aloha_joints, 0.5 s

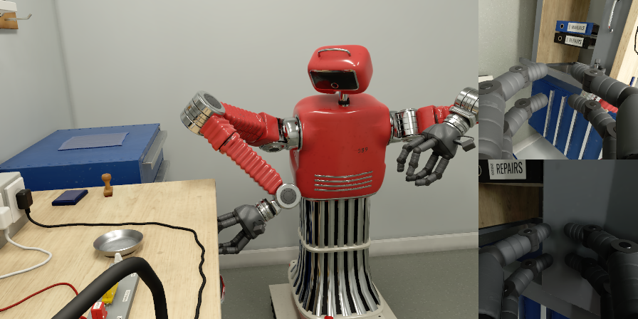R joints -37 138 29 126 -116 104 -22, 489 -463 28, 15 -87 -46, 8 -45 89, 12, tips 18 -14 146, 18 14 146, -18 14 146, -18 -14 147. L joints 133 48 -98 110 -55 48 -21, 559 40 210, 16 -73 -67, 14 -65 74, 22, tips 18 19 147, 18 -19 147, -18 -19 146, -18 19 146. Torso joints 165. Camera 1552 -436 562, -96 5 -27, 7 100 -5
[2.326, 0.833, -1.708, 1.920, -0.966, 0.843, -0.375, 0.17, 0.018, 0.019, 0.147, 0.018, -0.019, 0.147, -0.018, -0.019, 0.146, -0.018, 0.019, 0.146, -0.645, 2.403, 0.498, 2.208, -2.027, 1.819, -0.384, 0.09, 0.018, -0.014, 0.146, 0.018, 0.014, 0.146, -0.018, 0.014, 0.146, -0.018, -0.014, 0.147, 0.165]

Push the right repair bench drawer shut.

[2.325, 0.831, -1.710, 1.919, -0.967, 0.842, -0.374, 0.17, 0.018, 0.019, 0.147, 0.018, -0.019, 0.147, -0.018, -0.018, 0.146, -0.018, 0.019, 0.146, -0.608, 2.353, 0.437, 2.203, -2.088, 1.789, -0.422, 0.10, 0.018, -0.014, 0.147, 0.018, 0.014, 0.146, -0.018, 0.018, 0.148, -0.018, -0.014, 0.147, 0.165]
